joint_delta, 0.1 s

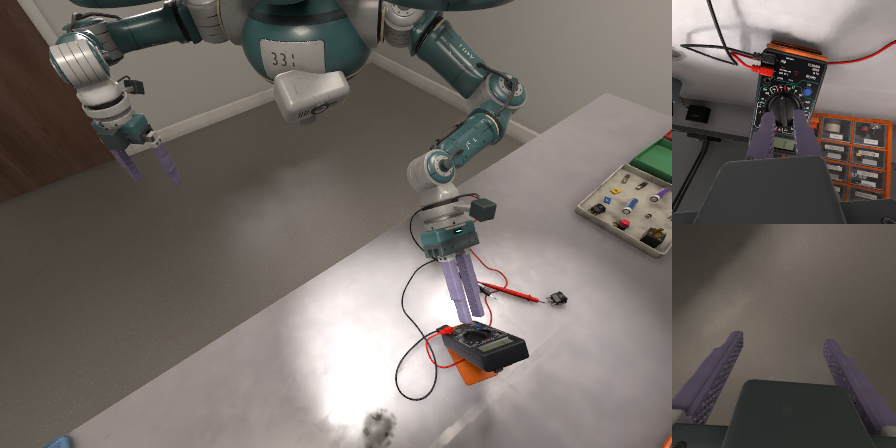R joints 79 66 -70 111 -91 100 -136, 313 -274 138, 0 0 -100, 0 -100 0, 80. L joints 46 55 -58 100 13 -68 -86, 494 348 89, 73 36 -59, -58 77 -25, 17. Torso joints 481. Camera 723 196 562, -61 -14 -78, -17 98 -5

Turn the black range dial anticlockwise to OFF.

L501495500487500508499500
